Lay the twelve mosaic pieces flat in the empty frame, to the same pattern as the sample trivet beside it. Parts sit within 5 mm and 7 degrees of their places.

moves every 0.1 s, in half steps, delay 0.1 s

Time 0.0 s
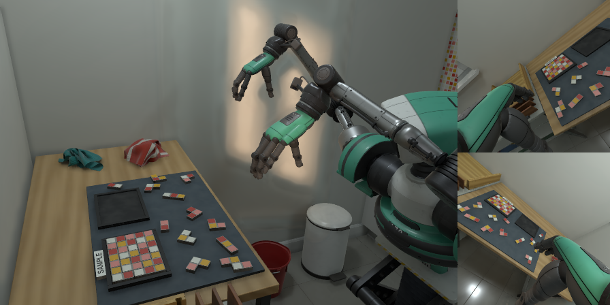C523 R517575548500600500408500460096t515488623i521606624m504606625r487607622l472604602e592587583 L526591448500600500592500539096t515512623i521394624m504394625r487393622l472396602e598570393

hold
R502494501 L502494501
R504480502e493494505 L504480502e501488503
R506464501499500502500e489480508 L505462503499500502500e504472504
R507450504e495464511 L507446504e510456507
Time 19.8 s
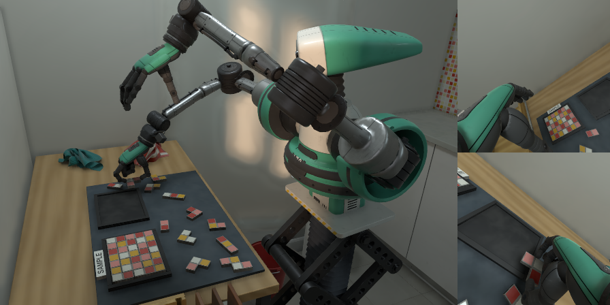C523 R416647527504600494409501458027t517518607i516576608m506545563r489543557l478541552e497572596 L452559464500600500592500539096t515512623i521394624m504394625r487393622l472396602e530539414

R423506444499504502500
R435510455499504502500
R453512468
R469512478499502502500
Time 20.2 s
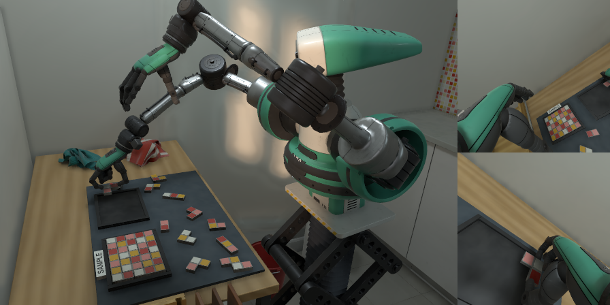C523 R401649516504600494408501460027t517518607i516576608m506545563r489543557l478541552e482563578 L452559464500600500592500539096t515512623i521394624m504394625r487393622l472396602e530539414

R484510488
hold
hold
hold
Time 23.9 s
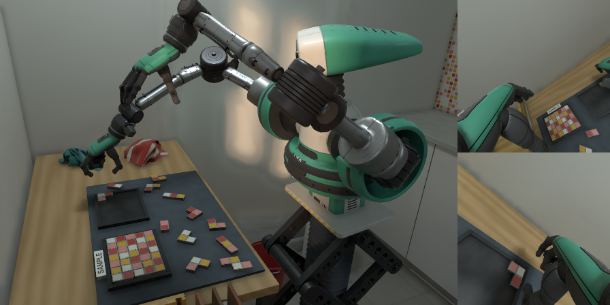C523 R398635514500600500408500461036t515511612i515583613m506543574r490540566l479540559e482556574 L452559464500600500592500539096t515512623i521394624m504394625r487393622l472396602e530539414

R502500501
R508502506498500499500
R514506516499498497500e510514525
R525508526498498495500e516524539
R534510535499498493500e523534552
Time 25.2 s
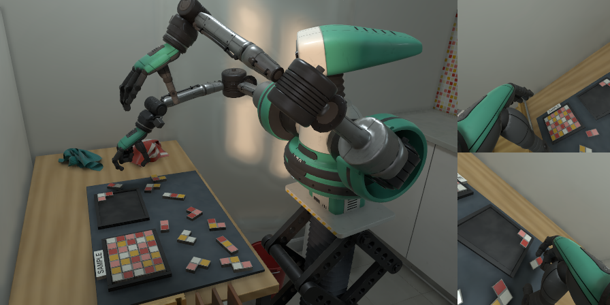C523 R418636534506600498411504455036t515511612i515583613m506543574r490540566l478539560e502579601 L452559464500600500592500539096t515512623i521394624m504394625r487393622l472396602e530539414

R549492555503500504500e571568528
R545494553503502504500e564558518
R540496546503502504500e560548514
R532496538503502504500
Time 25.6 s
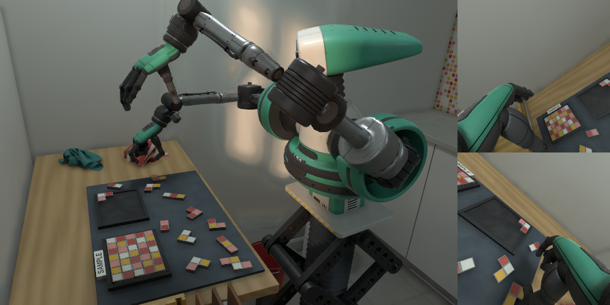C523 R428635545502600498411501455036t515511612i515583613m506543574r490540566l478539560e517593607 L452559464500600500592500539096t515512623i521394624m504394625r487393622l472396602e530539414

R523496529
R515498519502502501500
R509500509
R504500502
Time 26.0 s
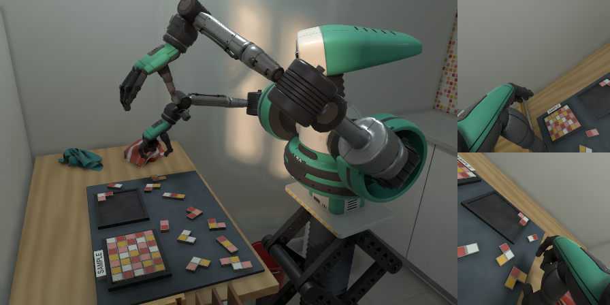C523 R433634552500600499410500456036t515511612i515583613m506543574r490540566l478539560e525600608 L452559464500600500592500539096t515512623i521394624m504394625r487393622l472396602e530539414

hold
hold
hold
R500544500
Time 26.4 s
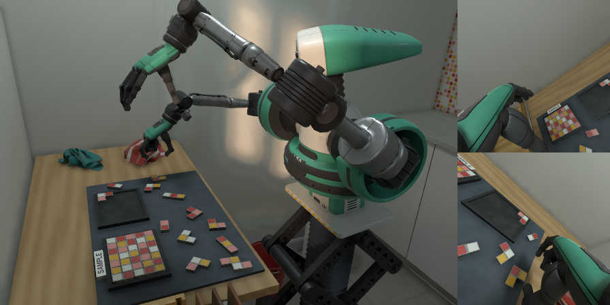C523 R433634552500600500410500456036t515511612i515583613m506543574r490540566l478539560e526600608 L452559464500600500592500539096t515512623i521394624m504394625r487393622l472396602e530539414

R500588500
R502606501
R503586499
R503550499
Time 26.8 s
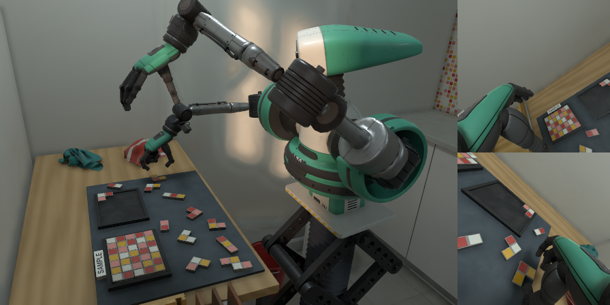C523 R433648552500600500410500456036t515511612i515583613m506543574r490540566l478539560e527601608 L452559464500600500592500539096t515512623i521394624m504394625r487393622l472396602e530539414

R503520499
hold
R500498500
hold
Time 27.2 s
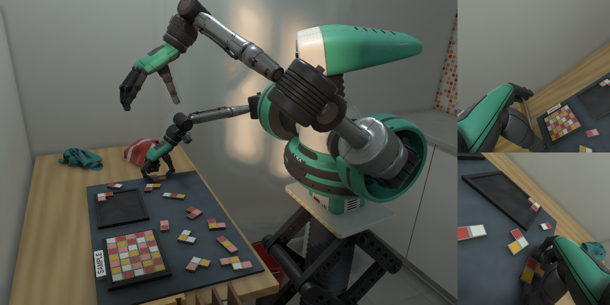C523 R434654552500600500410500457036t515511612i515583613m506543574r490540566l478539560e527602608 L452559464500600500592500539096t515512623i521394624m504394625r487393622l472396602e530539414

hold
R500508500t500503496i500497496
R500516500502498501500t501505494i501495494
R502514501i501495495
R502504501t501504497i501496498
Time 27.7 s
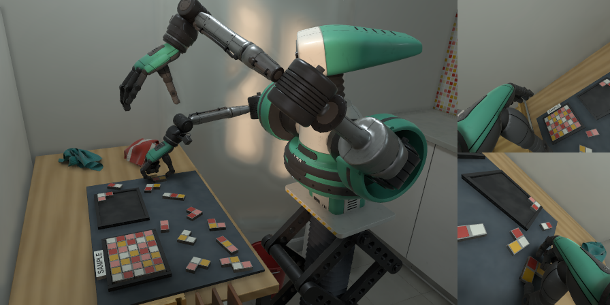C523 R433656552500600500410500456032t516514609i515579610m506543574r490540566l478539560e527601608 L452559464500600500592500539096t515512623i521394624m504394625r487393622l472396602e530539414

Rt500499500i501496500
Ri501495500
Rt500501500i500499500
Rt500506499i500497499m500500499r500500499l501500499
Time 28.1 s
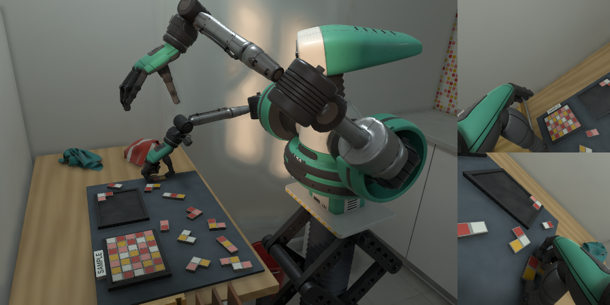C523 R433656552500600500410500456028t516516607i517574608m506543574r490540566l478539560e527602608 L452559464500600500592500539096t515512623i521394624m504394625r487393622l472396602e530539414

R500500500m500500497r500500497l501501498
R500494500t500506498i501495498l501500497
R500482500t500506498i501494498m500500497r500500497
R497470492498492499500i501493498m500500497r500500497l500500498
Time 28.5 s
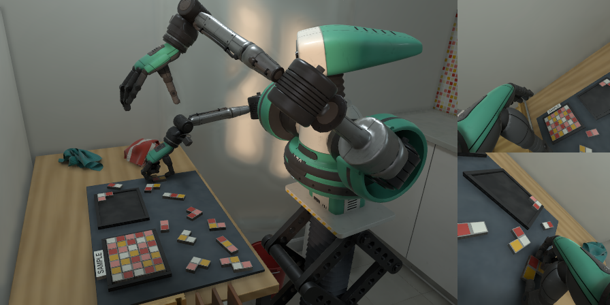C523 R433656552500600500410500456027t516517607i516575608m506543572r490540564l479539558e527602608 L452559464500600500592500539096t515512623i521394624m504394625r487393622l472396602e530539414

R497466479496482496500t500506498i501491497m500500497r500500497l500501498
R494468457494466495500
R492474436494450495500t500508498i502490497m500500497r500501497l500501498e439456492
R491480415494432495500e414426484
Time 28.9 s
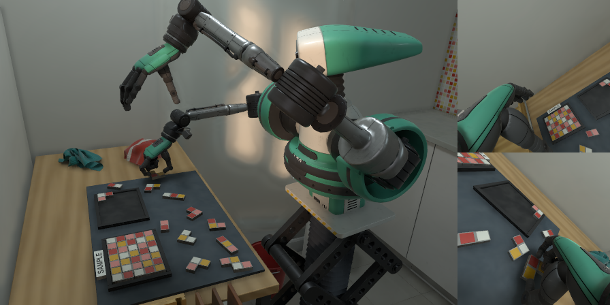C523 R433650548502600498416500445027t517518607i516576608m506543569r490540561l479540555e523600607 L452559464500600500592500539096t515512623i521394624m504394625r487393622l472396602e530539414

R488486403496422496500t500509497i502489496m500500497r500501498l500501498
R486492397496416496500t500510497i501488496m500501497r500501498l500501498
R483494398499416497500e373384413
R484496396498416499500e382424395
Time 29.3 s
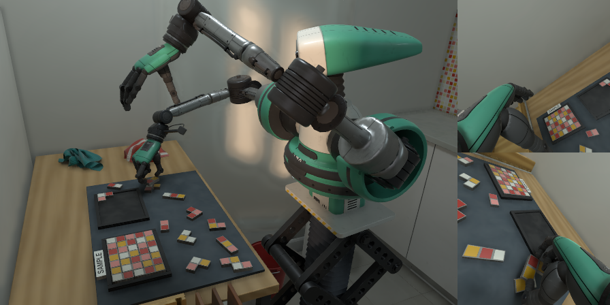C523 R431648530507600498454501411027t517518607i517576608m506544565r490541558l478541553e503580601 L452559464500600500592500539096t515512623i521394624m504394625r487393622l472396602e530539414

R488502389498414499500m500501499r500501498l500500499
R489502396497420501500
R492506411497432501500
R494508435498448499500
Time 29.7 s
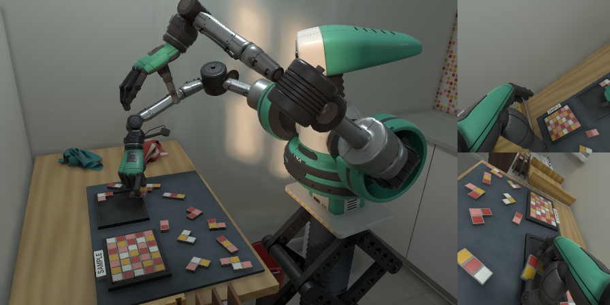C523 R428648509508600502510501400027t517518607i516576608m506545563r490542556l478541551e481570579 L452559464500600500592500539096t515512623i521394624m504394625r487393622l472396602e530539414

R498510454498464499500e468506433
R499508475499480502500e483496458
R498502490499492502500
hold
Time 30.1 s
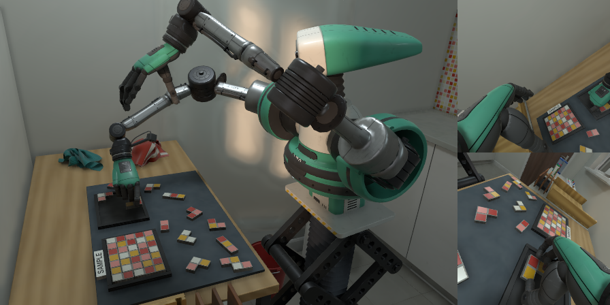C523 R427650498507600503537500407027t517518607i516576608m506545563r490543556l478541551e473571565 L452559464500600500592500539096t515512623i521394624m504394625r487393622l472396602e530539414

hold
hold
hold
hold
R503502499500498500500
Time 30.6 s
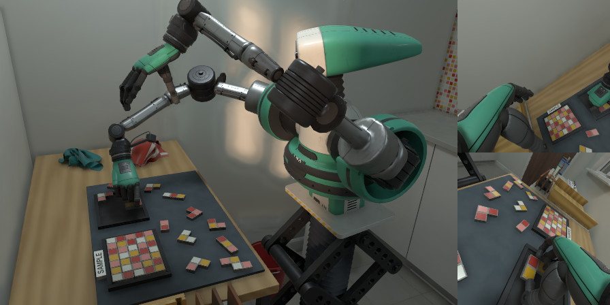C523 R427650498507600503538500407027t517518607i516576608m506545563r490543556l478541551e473571564 L452559464500600500592500539096t515512623i521394624m504394625r487393622l472396602e530539414

R504506497500496500500
R504510497500494500500e494500486
R501510498e495498487
R500510500e498494490
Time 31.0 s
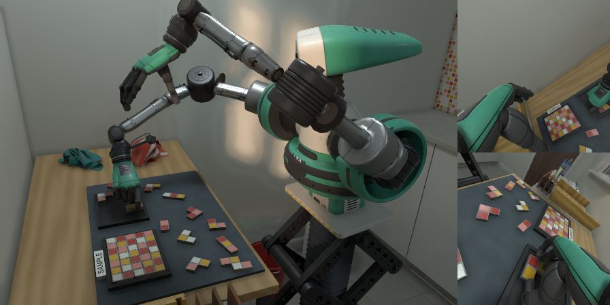C523 R427651498507600503540500408027t517518607i516576608m506545563r490543556l478541551e473571563 L452559464500600500592500539096t515512623i521394624m504394625r487393622l472396602e530539414

R502512501
R502512501
R500508500
R502508501
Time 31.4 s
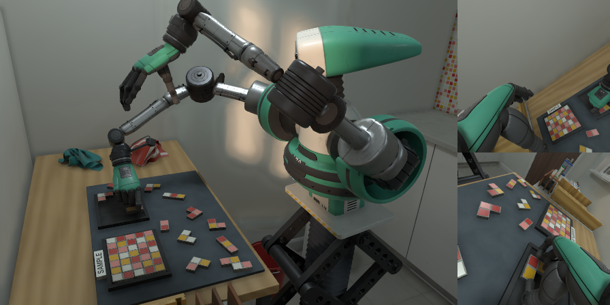C523 R427654498507600503540500408027t517518607i516576608m506545563r490543556l478541551e472571562 L452559464500600500592500539096t515512623i521394624m504394625r487393622l472396602e530539414

R503506499t499510497m500500499
hold
hold
hold
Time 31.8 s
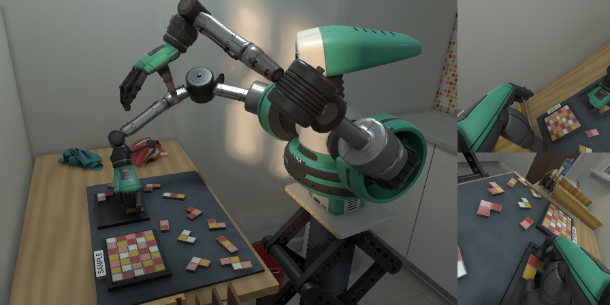C523 R428655498507600503540500408027t516518607i516576608m506545562r490543556l478541551e472571561 L452559464500600500592500539096t515512623i521394624m504394625r487393622l472396602e530539414

R500498500t499506498i501493498
R500496500t500501500i500499500e500492496
R500494500t500499500i500501500
R500492500t500498500i500502500
R502488501499500502500t500497501i500503500
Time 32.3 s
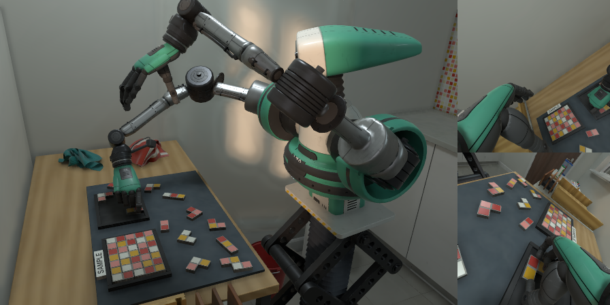C523 R428654498507600503540500408028t516518607i516576608m506545562r490543556l478541551e472570561 L452559464500600500592500539096t515512623i521394624m504394625r487393622l472396602e530539414

R502476501497500505500i500503501m500499505r500498503l501499503
R502454501496500507500m500499506r500498506l500499503
R502432501497500505500i499500500m500500506r500498506l501498504
R500418500497500505500m500500506r500500503l500499504
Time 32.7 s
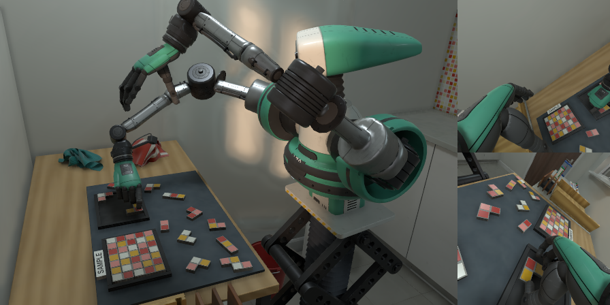C523 R428650498504600502540500408032t516515608i516579609m506544566r490541559l478540553e474568564 L452559464500600500592500539096t515512623i521394624m504394625r487393622l472396602e530539414

R503420499497500505500m500500505r500500502l501499504
R503446499m500499504r500500502l500500504
Rl500500502
R500498500m500499502r500500502l500500501
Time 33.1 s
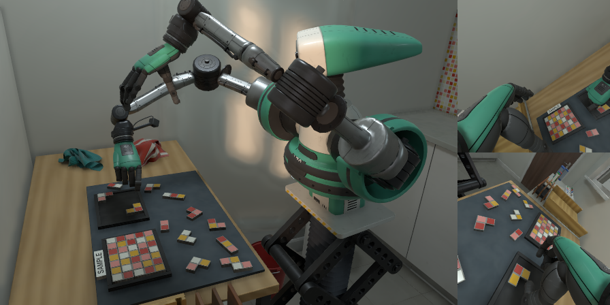C523 R428635498500600500540500408031t516515608i516579608m506544573r490540563l479539558e477562568 L452559464500600500592500539096t515512623i521394624m504394625r487393622l472396602e530539414

R498500499500500500500m500500501r500500502
hold
R501498503
R503498513502502501500
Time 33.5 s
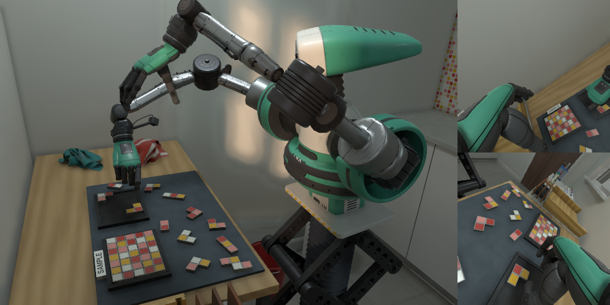C523 R427635498500600500540500408031t516515608i516579608m506543574r490540565l478539559e477562568 L452559464500600500592500539096t515512623i521394624m504394625r487393622l472396602e530539414

R503494530504506500500
R504490551507510499500
R507488572510514498500
R516488586510518498500e537504565
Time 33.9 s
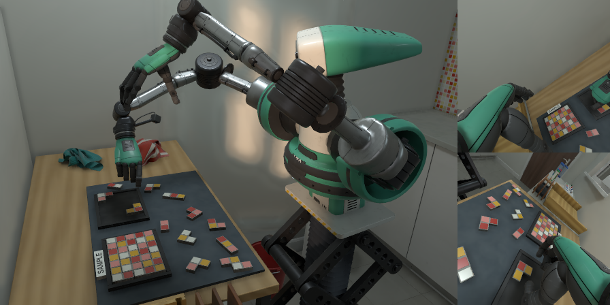C523 R428634504500600503537503407031t516515608i516579608m506544574r490540566l478539559e479561572 L452559464500600500592500539096t515512623i521394624m504394625r487393622l472396602e530539414

R523490594511522496500e549514578
R531494596511524496500e559528585
R539502588511526496500
R546508574508526497500
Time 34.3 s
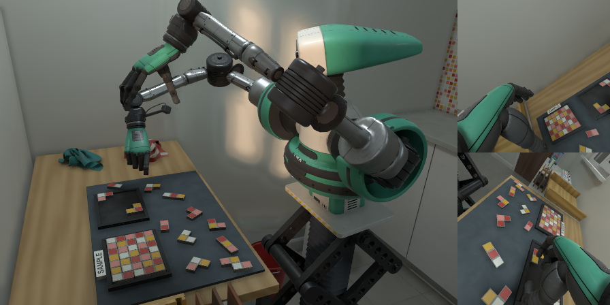C523 R432632522503600509523508403031t516515608i516579608m506544574r490540566l478539559e488563586 L452559464500600500592500539096t515512623i521394624m504394625r487393622l472396602e530539414

R550512556504526497500
R551516536501524498500
R548516515500522500500
R544514493496520503500
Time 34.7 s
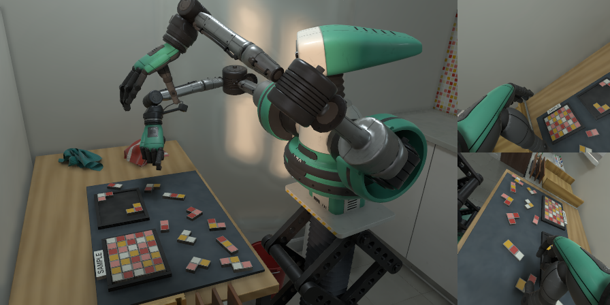C523 R442634534506599511506511401031t516515608i516579608m506544574r490540566l478539559e502577601 L452559464500600500592500539096t515512623i521394624m504394625r487393622l472396602e530539414

R539510475494518504500e537592511
R531504464491516505500e530592502
R526498457490512506500e521584493
R520496459490510506500e515570487
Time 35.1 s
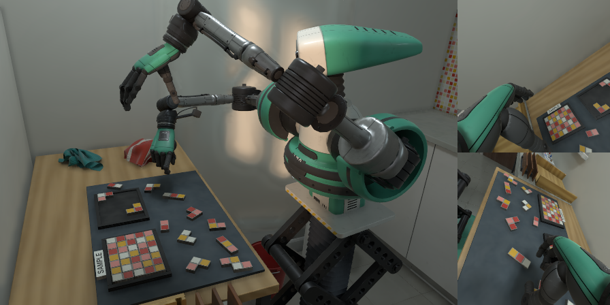C523 R450636530504600507492507401031t516515608i516579608m506544574r490540566l478539559e510595604 L452559464500600500592500539096t515512623i521394624m504394625r487393622l472396602e530539414

R516494463493508505500e509556487
R510492471494506504500e504542487
R507494481496504503500e501528489
Re502512496
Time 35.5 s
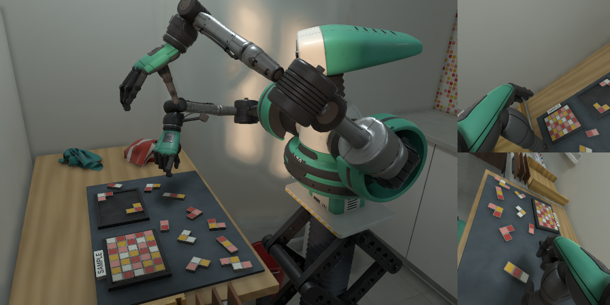C523 R453635523501600501486501401031t516515608i516579608m506544574r490540566l478539559e513607601 L452559464500600500592500539096t515512623i521394624m504394625r487393622l472396602e530539414

hold
hold
R500546500
R500588500498500499500
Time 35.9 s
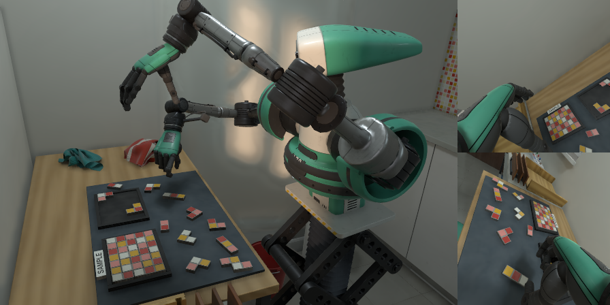C523 R453635522500600500485500401031t516515608i516579608m506544574r490540566l478539559e513608601 L452559464500600500592500539096t515512623i521394624m504394625r487393622l472396602e530539414

R503606499
R503586499
R503552499
hold
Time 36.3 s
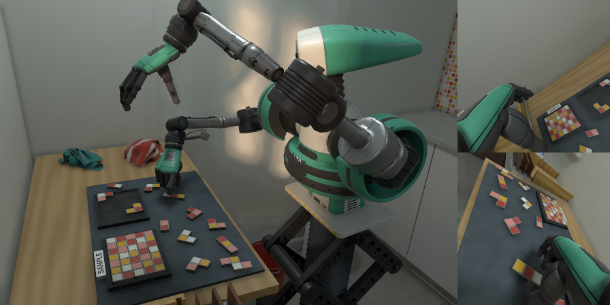C523 R453652522501600499485500401031t516515608i516579608m506544574r490540566l478539559e517614599 L452559464500600500592500539096t515512623i521394624m504394625r487393622l472396602e530539414

R500500500
hold
hold
R499506502t501504498i501495499
R500512504502498501500
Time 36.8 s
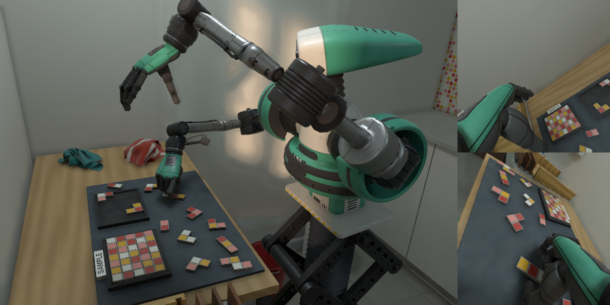C523 R453655522500600499485499401031t516515608i516579608m506544574r490540566l478539559e517615599 L452559464500600500592500539096t515512623i521394624m504394625r487393622l472396602e530539414

Rt500504498
Rt500505499i500495500
Rt500504500i500495500
Ri500495500
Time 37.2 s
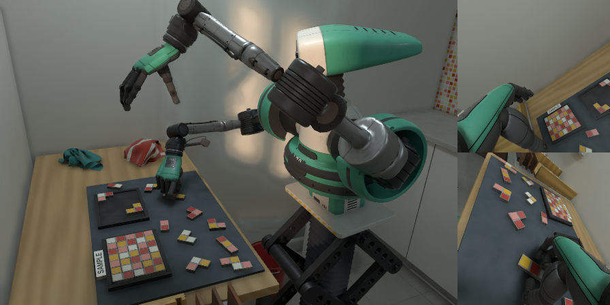C523 R453656522500600500486500401024t516520606i517573607m506544574r490540566l478539559e518616599 L452559464500600500592500539096t515512623i521394624m504394625r487393622l472396602e530539414

Rt500502500i500495500
Ri500495500
Rt501503500i501495500
Rt501504500i501495500
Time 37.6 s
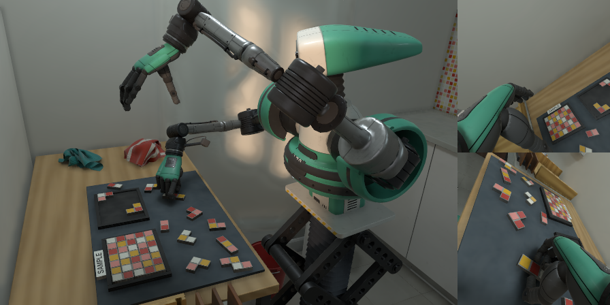C523 R453656522500600500486500401017t517523606i517567608m506544574r490540566l478539559e518615599 L452559464500600500592500539096t515512623i521394624m504394625r487393622l472396602e530539414

Rt501504500i501495500
Rt500504500i500495500
Rt500504500i500495500
Rt500501499i500498499
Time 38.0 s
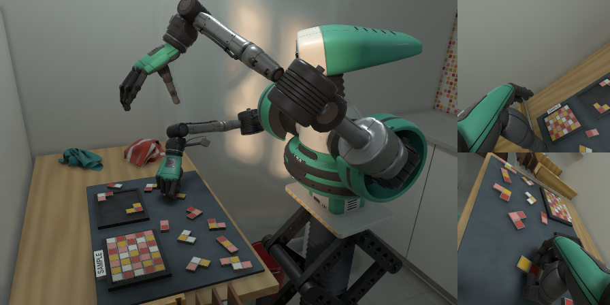C523 R453656522500600500486500401011t517527607i518562608m506544574r490540566l478539559e518615599 L452559464500600500592500539096t515512623i521394624m504394625r487393622l472396602e530539414

Rt500505498i501495497m500500497r500500498l501500499
Rt501508496i502491495r500500497l501500497
Rt501509496i502490495m500500497
R500494500m500500497r500500497l501500497
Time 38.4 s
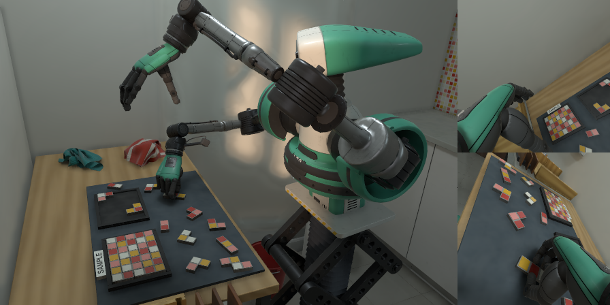C523 R453656523500600500486500401010t518528607i518562609m506544572r490540563l479539557e518615599 L452559464500600500592500539096t515512623i521394624m504394625r487393622l472396602e530539414

R498482499m500500497r500500497l501500498
R493470492500498500500m500500497l500500498
R486464479498492499500m500500497r500500497l500500498
R475468465498486499500
